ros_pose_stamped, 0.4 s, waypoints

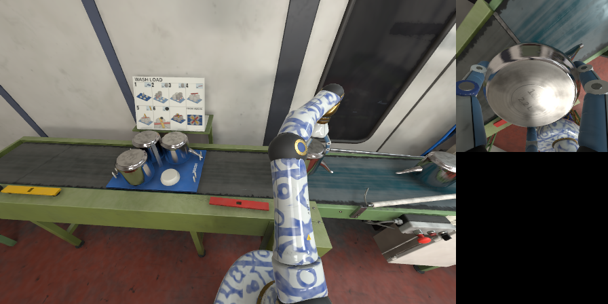R 604 -174 209, 0 0 -100, -93 -36 0, 139, tips 0 -79 146, 67 38 147, -67 38 147. Base. Camera 24 155 705, 73 4 -68, 6 -100 0
pose: {position: {x: 0.6036, y: -0.1736, z: 0.2085}, orientation: {x: 0.823, y: -0.568, z: 0.002, w: 0.001}}
gripper: {position: 0.1392}
thumb: {thumb_x: 0.0000, thumb_y: -0.0790, thumb_z: 0.1464}
index: {index_x: 0.0671, index_y: 0.0377, index_z: 0.1467}
middle: {middle_x: -0.0671, middle_y: 0.0377, middle_z: 0.1466}
base: {forward: 0.0000, left: 0.0000, turn_left: 0.000}

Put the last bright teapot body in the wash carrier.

pose: {position: {x: 0.6032, y: -0.1732, z: 0.2100}, orientation: {x: 0.823, y: -0.568, z: -0.001, w: -0.002}}
gripper: {position: 0.1242}
thumb: {thumb_x: 0.0000, thumb_y: -0.0482, thumb_z: 0.1509}
index: {index_x: 0.0207, index_y: 0.0123, index_z: 0.1479}
middle: {middle_x: -0.0210, middle_y: 0.0101, middle_z: 0.1475}
base: {forward: 0.0041, left: 0.0912, turn_left: 0.000}
